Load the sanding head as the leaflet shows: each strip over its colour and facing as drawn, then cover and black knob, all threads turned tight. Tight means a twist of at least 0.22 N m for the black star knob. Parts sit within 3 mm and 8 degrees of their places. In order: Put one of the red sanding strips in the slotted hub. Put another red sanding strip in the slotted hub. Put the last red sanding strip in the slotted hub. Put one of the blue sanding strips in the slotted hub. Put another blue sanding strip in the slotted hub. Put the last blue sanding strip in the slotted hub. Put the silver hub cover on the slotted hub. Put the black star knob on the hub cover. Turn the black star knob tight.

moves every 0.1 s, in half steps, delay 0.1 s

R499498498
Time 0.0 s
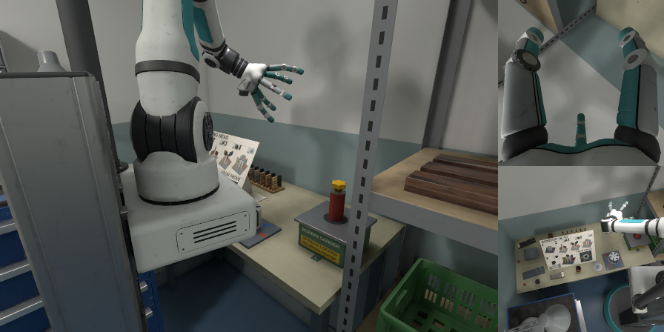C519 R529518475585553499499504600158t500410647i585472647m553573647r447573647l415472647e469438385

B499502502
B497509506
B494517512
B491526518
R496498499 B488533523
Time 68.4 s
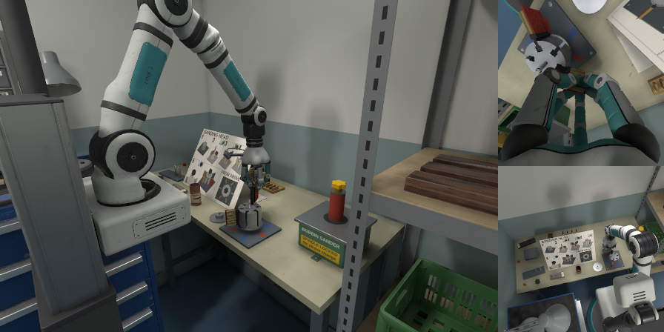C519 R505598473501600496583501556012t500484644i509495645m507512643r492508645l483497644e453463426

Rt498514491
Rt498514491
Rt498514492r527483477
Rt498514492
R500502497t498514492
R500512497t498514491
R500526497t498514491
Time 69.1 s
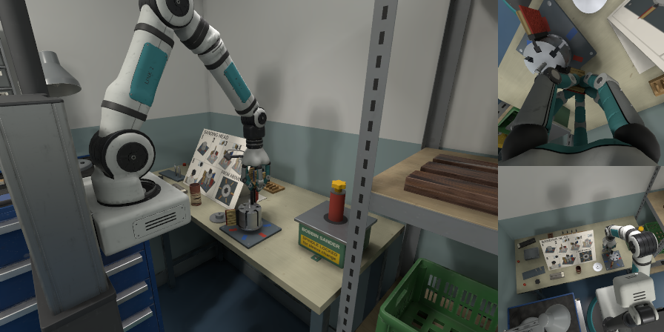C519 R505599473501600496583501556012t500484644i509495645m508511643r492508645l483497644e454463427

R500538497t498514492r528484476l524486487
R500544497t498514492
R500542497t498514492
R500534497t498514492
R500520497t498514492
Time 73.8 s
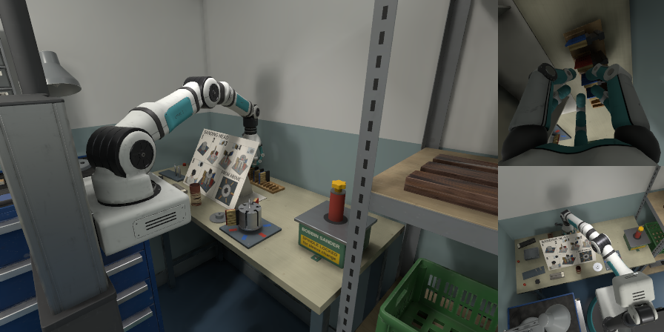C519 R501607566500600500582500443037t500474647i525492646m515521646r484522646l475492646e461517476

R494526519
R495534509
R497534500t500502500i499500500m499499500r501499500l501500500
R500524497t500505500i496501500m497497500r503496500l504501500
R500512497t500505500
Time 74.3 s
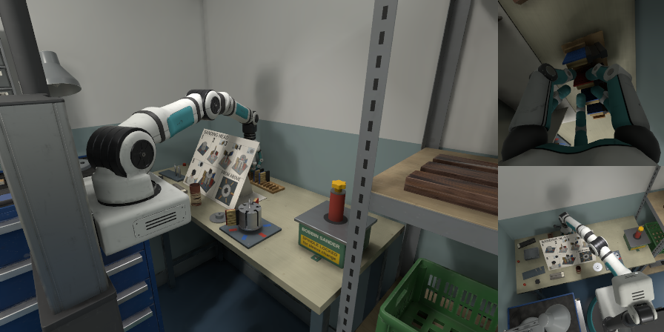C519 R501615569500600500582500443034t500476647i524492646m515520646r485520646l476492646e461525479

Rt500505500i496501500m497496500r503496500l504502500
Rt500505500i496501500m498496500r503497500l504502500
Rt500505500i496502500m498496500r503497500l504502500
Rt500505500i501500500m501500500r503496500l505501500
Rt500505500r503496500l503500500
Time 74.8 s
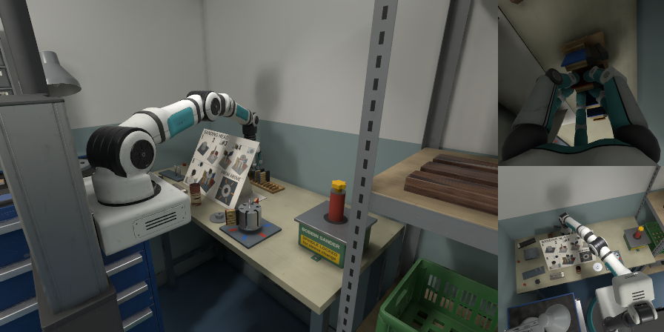C519 R501616569500600500582500443021t500484647i520493647m512517647r489515647l481494647e461526479

Rt500505500r503496500l500500499
Rt500505500r503496500
Rt500500499r503496500l499500500
Rt500504497i495502498m496494497r503495497l506502498
Rt500512492i484506491m489485490r510486489l517505491
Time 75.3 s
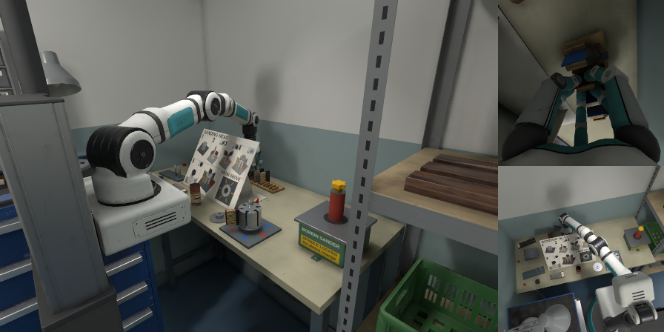C519 R501616569500600500582500443016t500487647i521493646m512517647r492511647l482494646e461526479

Rt500520487i475509484m484478484r515479481l525508483
R498486496t500519488i479509487m489481487r513479482l522507485
R500470494t500514492i492508495m496487493r509482487l516504491
R502438494i494508496
R509414490500496500500m497486493r508481487
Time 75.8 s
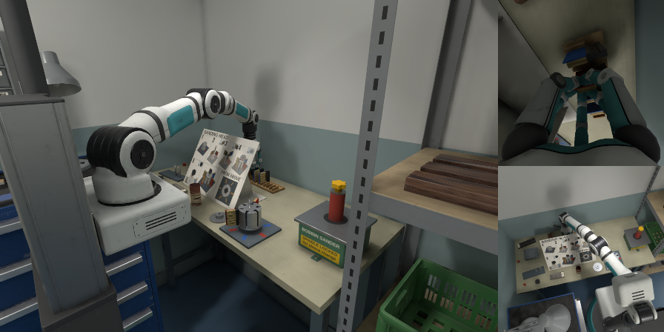C519 R501610569500600500582500443010t500489646i513492643m507514644r495511646l486496645e460522478

R528402474500488500500i493509495r507480486l516503490
R550410459500482500500
R571434440500474500500
R583464424500466500500t499515491i494510495m497486493r506479486
R589484411499462501500t499516490i493511494m497485492r507478485l517504489
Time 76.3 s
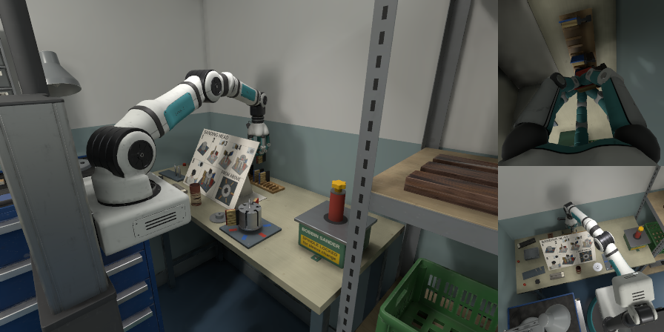C519 R515591557500600501592500461010t500489646i513492643m507514644r495511646l486496645e466507470

R589492402500462500500t499518489i490512493m495482490r508476482l520505487
R584498396499460499500t499520487i488513491m494480488r509473479l522505484
R575498390499460499500t499520486i487514490m493479487r510472478l524506483
R564498391500462500500t499520487
R554496390500464500500t499520486m494479487r509472478
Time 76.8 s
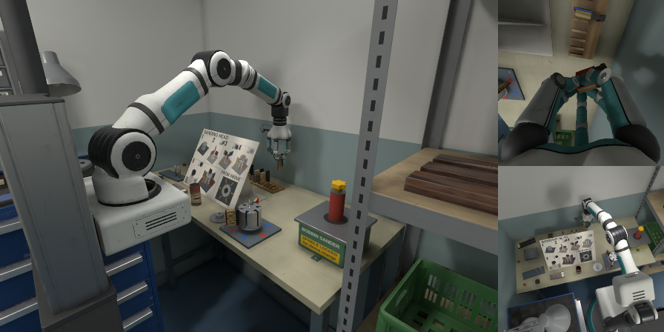C519 R536591530500600501600500496009t500490646i513492643m507514644r495510646l487496644e474494456

R541496381499462499500t499520486i488514490
R529498374499460499500t499520486i488515490r508471478
R513498373500462500500t499520486m495479487l523505483
R499498377500464500500t498520486i489515490r508471477
R484498376499462499500t498520486
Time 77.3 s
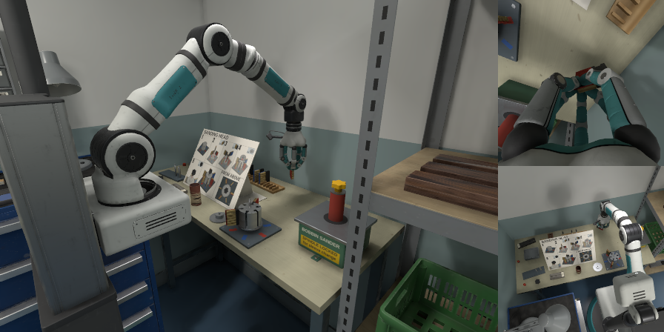C519 R542591498500600501595500530009t500490646i513493643m507514644r494510646l487496644e473480439

R472498374497460500500t498520486i489516490r507470477
R457496374499460501500t498520486m496478487
R447498376499460501500t498520486l524505483
R437498383499462499500t498520486i490517491
R432498392499462499500t498520486r506469477
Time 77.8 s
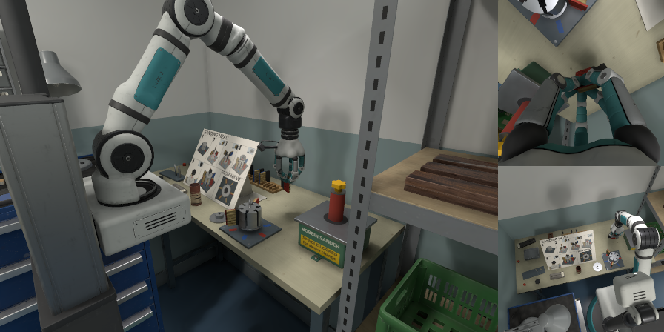C519 R531591465501600501578499563009t500490646i513493643m507514644r494510645l487496644e462465422

R433498404499464501500t498520486m497478488r506469476l524506483
R437500415499468501500t498520486i490518491
R442502430499474501500t498520486m498478488
R448504441499478501500t498521486
R462510458499484501500t497518488i494517493m500480490r505472480l521505486
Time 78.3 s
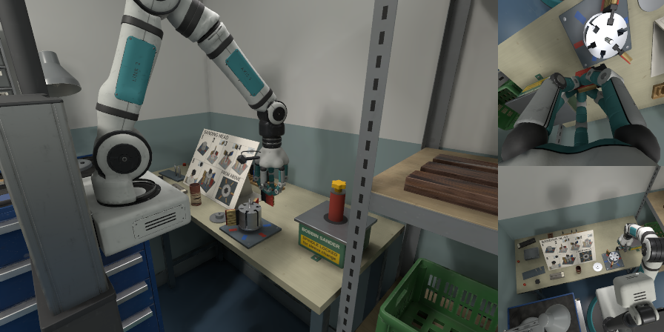C519 R514591445500600501558499582009t500490646i513493643m507514644r494510645l487496644e449458411

R476516473497490500500t497515491i497514496m504484494r503477485l516503490
R488514487497494500500t497515491
R495508493t497515490m503483493r503476484
R498504496t497516489i496514495
Rt497516489r503476485
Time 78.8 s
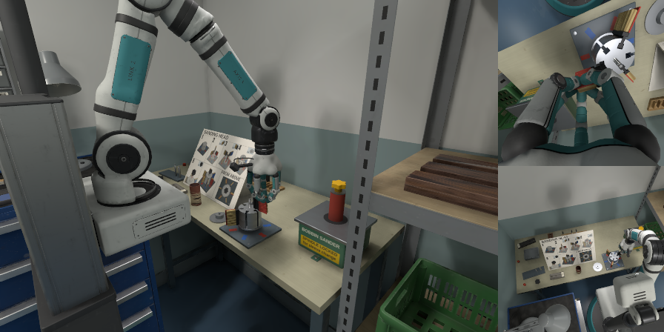C519 R511594441500600500553500585010t500489646i514493644m508514645r494510645l487496644e448457410

Rt497516490
Rt497516490
Rt497516490
Rt497516490
R499498499501500501500t497516489
R500502500503502503500t497516489
R503506500503504505500t497516489
R501508499503502505500t497516490
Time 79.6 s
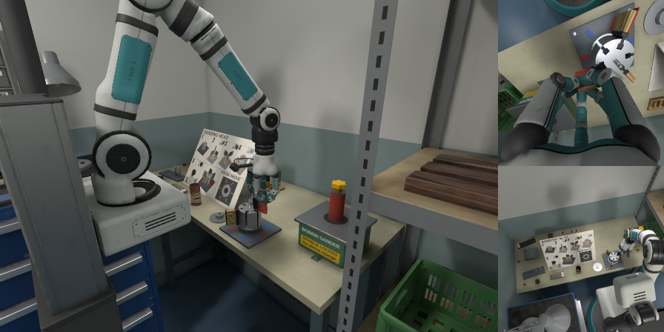C519 R511595441499600501554500584010t500489645i514493644m508514645r494510645l487496644e450458411

R500508497t497516490
R500508497t497516490
R499508499t497516490
R499508499t497516490
R499506499t497516490
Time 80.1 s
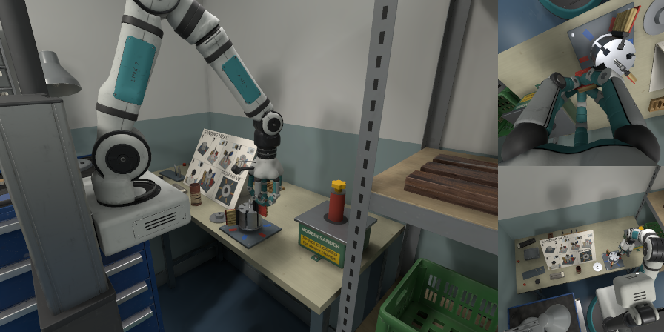C519 R511597441497600502555500584010t500489646i514493644m508514645r494510645l487496644e452459411

R500504497t497516490
Rt497516490
Rt497516490
Rt497516490
Rt497516490
R500508500t497516490
R499520499t497516490l517503489
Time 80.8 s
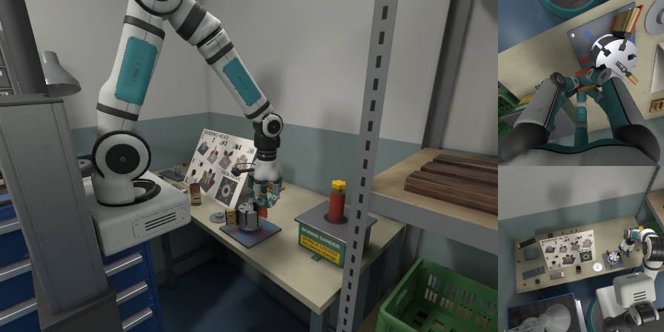C519 R511598441497600502555500584010t500489646i514493644m508514645r494510645l487496644e453459412

R499534499t497516490
R500542497t497516490
R500544497t497516490
R500540497t497516490
R499526499t497516490
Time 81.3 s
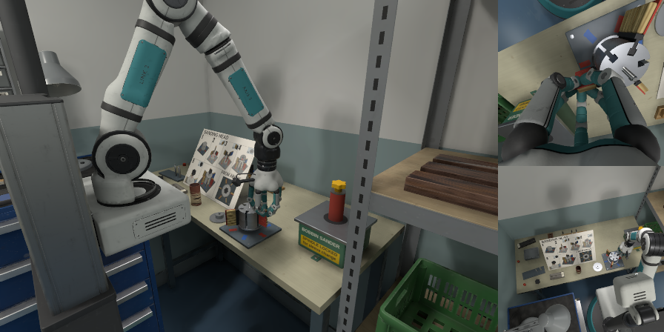C519 R511609441496600502555501584010t500489646i514493644m508514645r494510645l487496644e461463416

R499512499t497516490
Rt497516490
R499500499t497516490
Rt497516490
Rt497516490
Rt498512493i495507497m498489495r506483489l513503493
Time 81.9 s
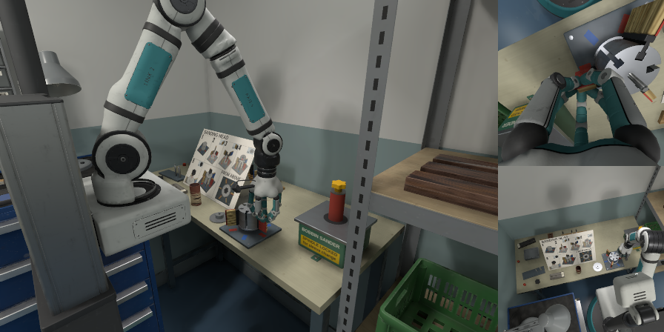C519 R511612441497600502555500584010t500489646i514493644m508514645r494510645l487496644e462464416

Rt499504498i499504499m501495499r501493497l505501498
R500500497t500499500i501500500m501500500r499500500l499500500
Rm501500500r499500500
R499496499t500500499m501500499r499500499l500500499
R499486499t500500499i502501500m501500500r499500500l500500499
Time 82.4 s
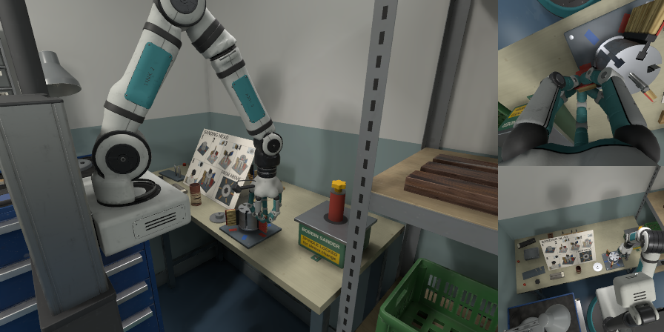C519 R511612441497600502555500584014t500487646i514491644m508516645r493512646l485496645e462464416

R499474499500500497500t500497500i504500500m503502500r498502500l497499500
R501464501498502496500t500490500i510499501m506506501r494507500l492497501
R508460509497506495500t500486500i515499502m510510501r492509500l489496501
R524472527497514497500t500490500i512499502m507507501l492497501
R541488544499524499500i506500502m504503501l496499501
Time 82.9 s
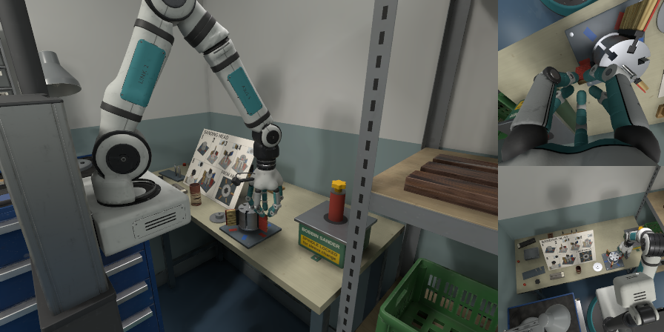C519 R513604443500600500557500582034t500476646i526490645m515523646r487519646l477493645e457461415

R561498570500536500500t500499501i500500501m500499501l499500501
R572500590500544500500i498501501l500500501
R569500603500546500500i497501500m499498500
R560498607501546499500i497501500m499498500
R548496609501548499500
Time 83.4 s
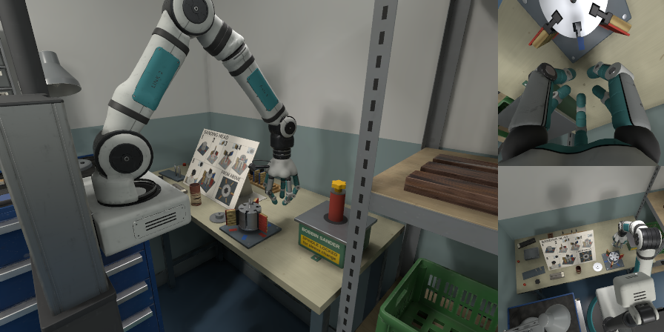C519 R529604465499600499583501556039t500473647i527491647m516523647r485522646l475492647e469471428

R538498611501548499500
R526498616503546500500
R516498618503546500500
R503498612501544499500
R491498604501540499500
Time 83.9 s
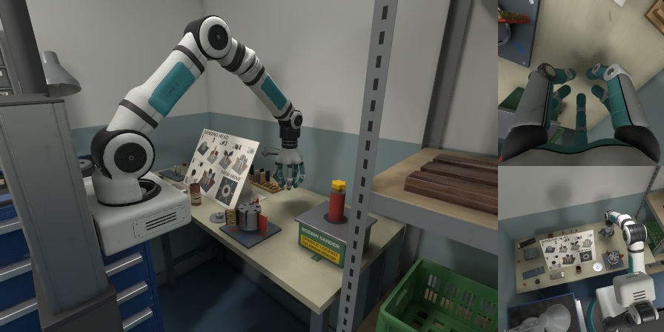C519 R537604496500600499599501516038t500473647i526491647m516522647r485522646l475492647e475483443

R482498599501540499500
R474498599503540500500
R460498606503544500500
R449498609503548500500
R444498600500544500500
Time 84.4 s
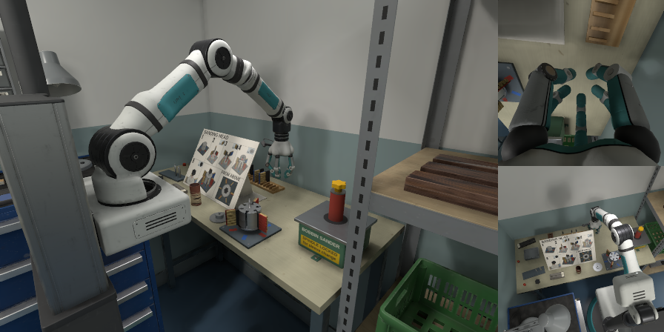C519 R530603524500600500597500477038t500473647i526491647m516522647r485522646l475492647e472494457

R446498586500538500500
R450498568503534500500
R457500555503528500500
R467504537503520500500
R476508524500514500500
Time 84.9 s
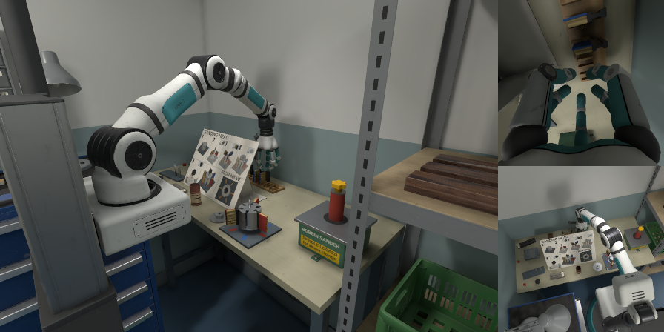C519 R517604545500600500585500448038t500473647i526491647m516522647r485522646l475492647e467501466

R487506512500508500500
R493504505
R499502499
hold
hold
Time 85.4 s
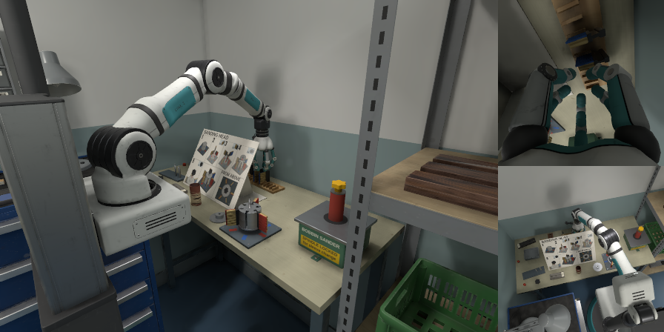C519 R515606548500600500583500444038t500473647i526491647m516522647r485522646l475492647e466503467

R496504507
R495510517500502500500
R493518523
R496524520501502501500
R496532510
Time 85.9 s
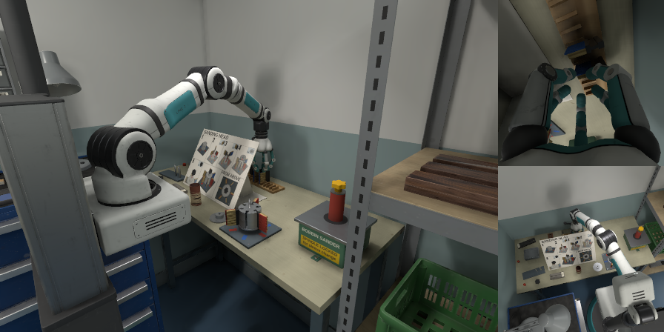C519 R514610553500600500582500443038t500473647i526491647m516522647r485522646l475492647e466509470

R499536501t500502500i498501500m499498500r500499501l502500500
R500526497501500499500t500506500i495502500m497496500r502497501l505501500
R500512497m497496500r502496500
Rt500506500i495502500m497495500r503495500l505502500
Rt500506500i495502500m497495500r504495500l505502500
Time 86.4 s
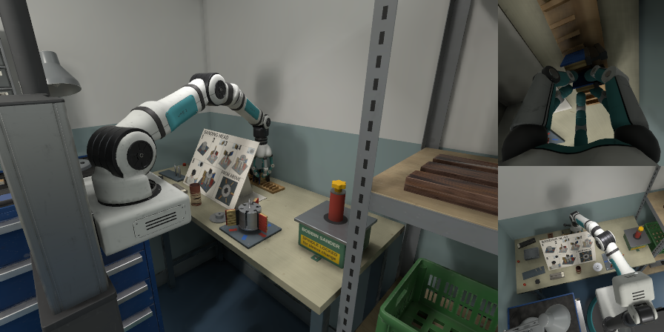C519 R514616553500600500582500443028t500479647i521493647m513518647r487518647l479493647e467512471

R500498497t500506500i499500500m500499500r503496500l505502500
Rt500506499m500500499r504495499l501500499
Rt500506499r504495499l500500499
Rt500505500r503495500
Rt500504500r503496500
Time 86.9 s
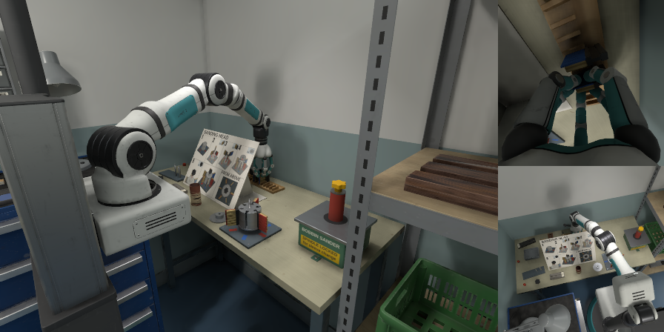C519 R514616553500600500582500443017t500488647i520493647m513518647r491512647l481494647e467512471

Rt500503498i493503497m496494497r504495497l506502498
Rt500511492i482506490m489484490r510486488l517506490
Rt500518487i474509483m484477483r515478480l525508483
R500496497t500516489i481509487m489481487r513479483l521507486
R500484497t500513492i491508494m496486493r509482487l515505491
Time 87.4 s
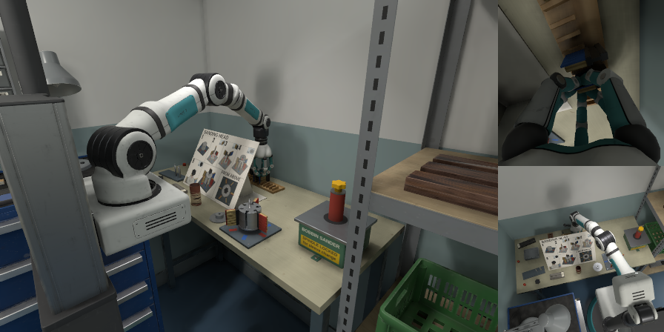C519 R514616553500600500582500443010t500490645i512493643m506515644r494511645l486496644e467512471

R500466497t500512493i492509494r508482487l515504491
R504436496500496500500t500513492r508481487
R511412494500490500500
R527400484500478500500
R543404469500462500500i492511494m497485492r507480486
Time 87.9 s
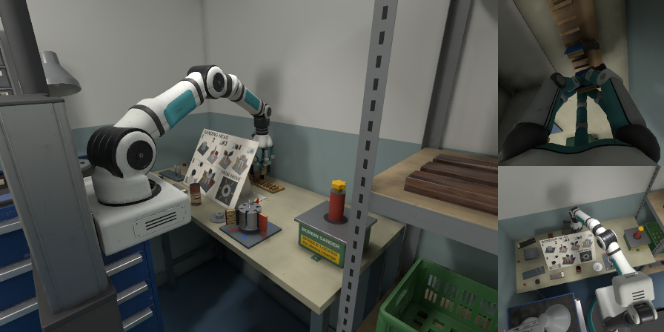C519 R516599552500600500586500450010t500490645i512492644m507515644r494511646l486496644e466504468

R556412440500438500500t499514490i490511493m496484491r507479485l516505490
R557422414500422500500t499516489i488512491m495481489r509476482l519506488
R545446401500418500500t499518487i485513489m494479487r510474480l521507485
R528470399497420500500t499519487i485514488m493478487r510473479l523507485
R513488397497422500500t499518487m493478486r510473478
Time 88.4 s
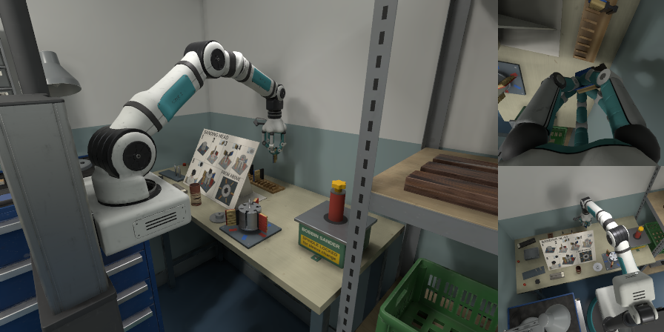C519 R529582531500600500599500513010t500490645i512493644m507514644r494511645l486496644e468488454

R505494395500422500500t499518488r509473479
R497496385500418500500t499518487i486515488m494478486l522507484
R491496380499412499500
R485496378499408499500
R481498379497408500500t499518487m495478486r508472478
